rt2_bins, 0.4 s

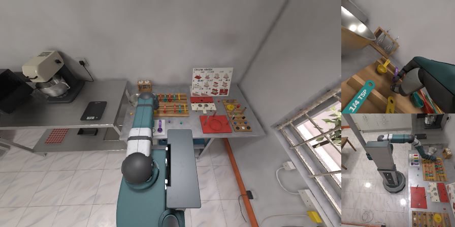R 98 -740 32, 2 -42 -91, 1 -91 42, 4, tips 15 33 124, 16 60 125, 6 44 74. Base. Head -90 53. Camera -60 98 922, 0 -60 -80, -100 0 0

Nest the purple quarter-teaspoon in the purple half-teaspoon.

0 128 128 126 128 128 128 245 128 128 128 128 128 128 128 128 128 128 128 128 128 128
